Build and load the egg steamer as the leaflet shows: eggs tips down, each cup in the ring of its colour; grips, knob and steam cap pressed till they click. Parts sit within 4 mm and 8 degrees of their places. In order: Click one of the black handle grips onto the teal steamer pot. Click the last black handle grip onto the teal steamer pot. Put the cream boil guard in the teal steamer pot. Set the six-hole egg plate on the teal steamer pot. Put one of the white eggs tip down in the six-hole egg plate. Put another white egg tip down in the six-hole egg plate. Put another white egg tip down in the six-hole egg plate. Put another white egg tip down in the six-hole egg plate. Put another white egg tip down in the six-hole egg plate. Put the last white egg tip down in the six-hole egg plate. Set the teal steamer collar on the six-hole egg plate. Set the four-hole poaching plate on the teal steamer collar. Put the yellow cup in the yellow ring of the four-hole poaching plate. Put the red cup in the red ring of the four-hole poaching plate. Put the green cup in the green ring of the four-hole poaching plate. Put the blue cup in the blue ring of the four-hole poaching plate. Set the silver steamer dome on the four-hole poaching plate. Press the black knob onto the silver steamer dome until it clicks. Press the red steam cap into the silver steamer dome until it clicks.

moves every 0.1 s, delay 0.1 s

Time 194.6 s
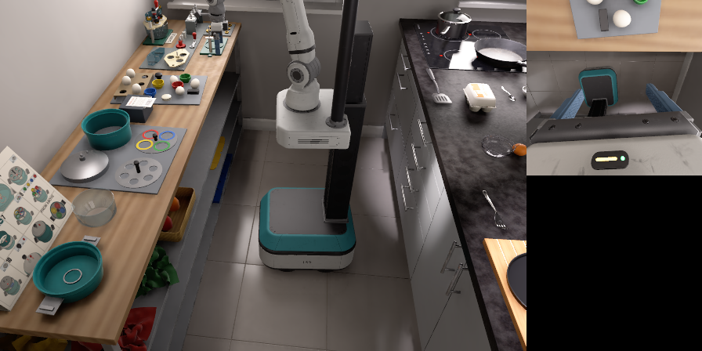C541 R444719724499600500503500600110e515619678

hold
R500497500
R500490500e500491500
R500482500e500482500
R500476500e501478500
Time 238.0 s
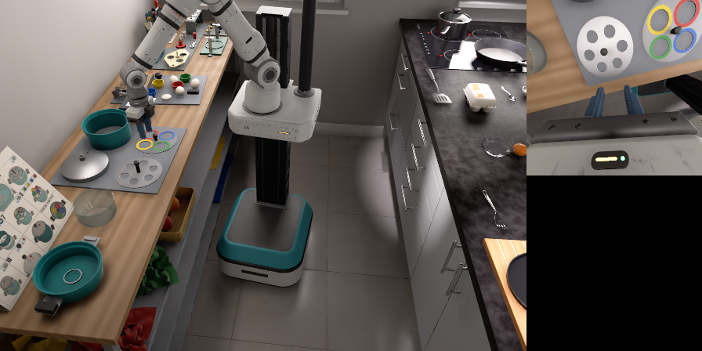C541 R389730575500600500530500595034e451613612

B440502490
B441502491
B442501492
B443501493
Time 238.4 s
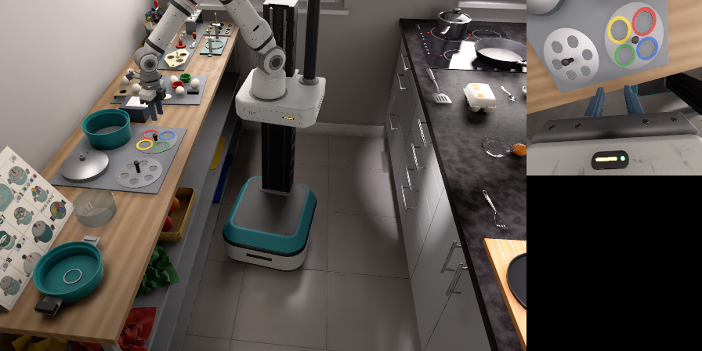C541 R394730603500600500533500594034e457613639

B444501493
B446501494
B449501494
B451501495
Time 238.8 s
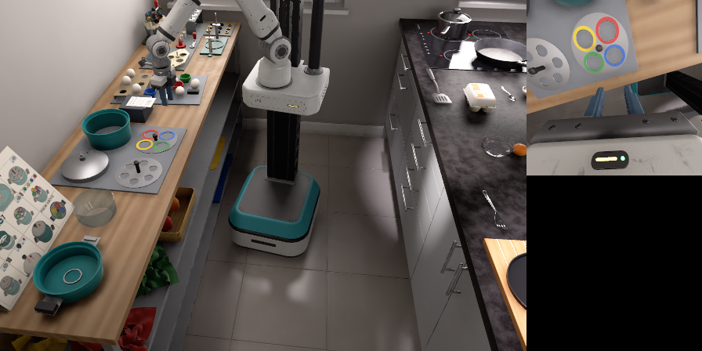C541 R400730631500600500535500594034e465613669

B453501496
B456501497
B459500497
B462500497
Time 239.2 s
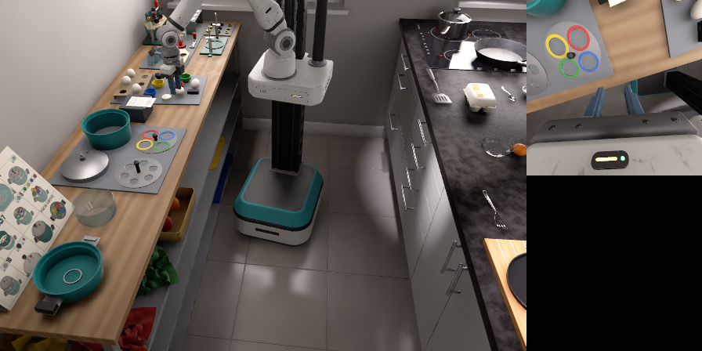C541 R405730652500600500536500593034e470613688

B465500496
B468500496
B471500497
B475500497
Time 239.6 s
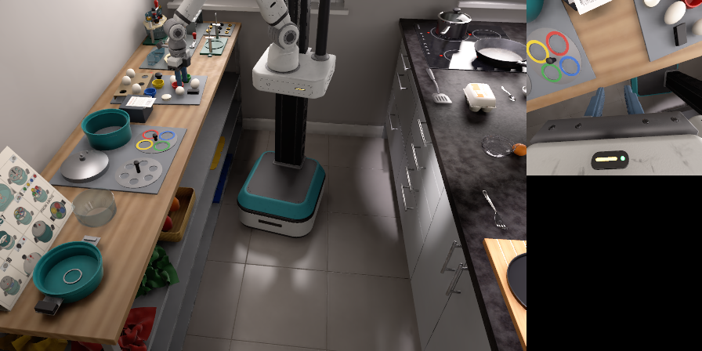C541 R409730665500600500537500593034e474613699

B479500497
B482500497
B486500497
B490500497
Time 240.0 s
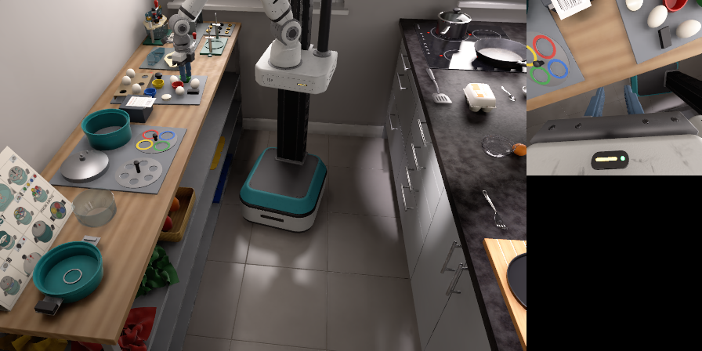C541 R412730675500600500537500593034e476613708

B494500497
hold
hold
B500500500
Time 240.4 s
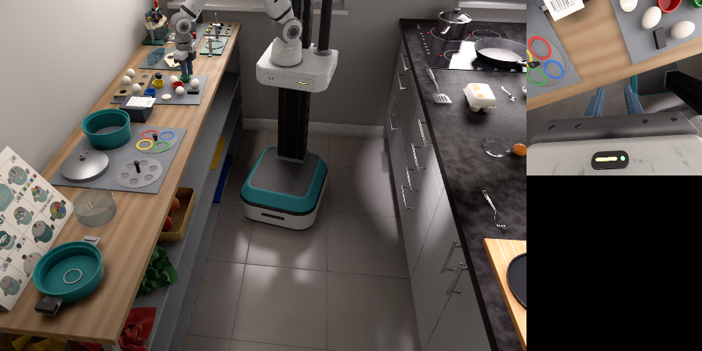C541 R412730678500600500537500593034e477613711

B502500502
B506500507
B512500515
B518501526
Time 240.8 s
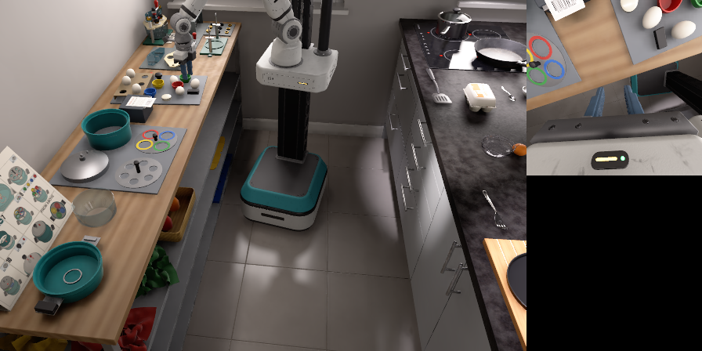C541 R412730677500600500537500593034e477613710

B524501536
R501500499 B529501544
B534502551
R500500498 B538503558
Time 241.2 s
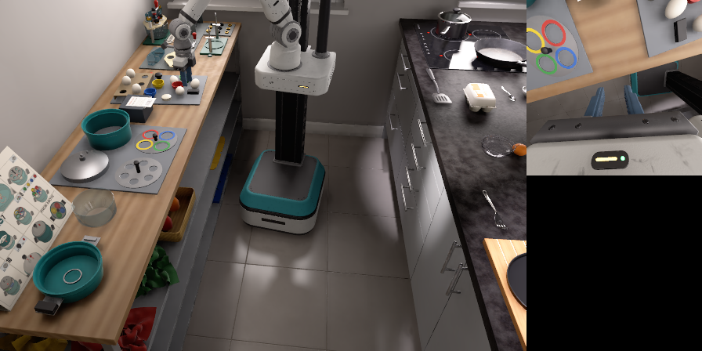C541 R415730657500600500530500595034e477613692

B543504565
B546504568
R501500499 B548505571
B549506573
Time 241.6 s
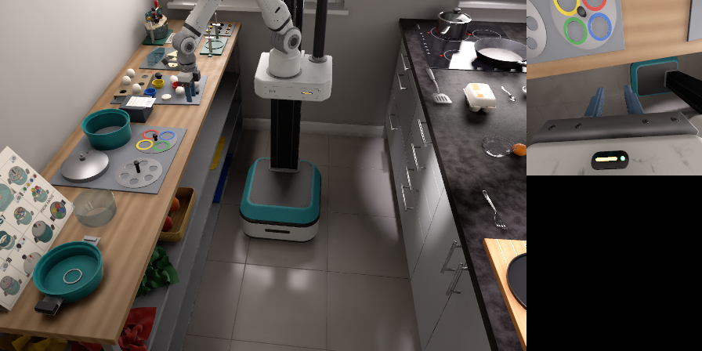C541 R425730622500600500515500599034e481613666

B551508573
B552509569
B550509566
B548510560
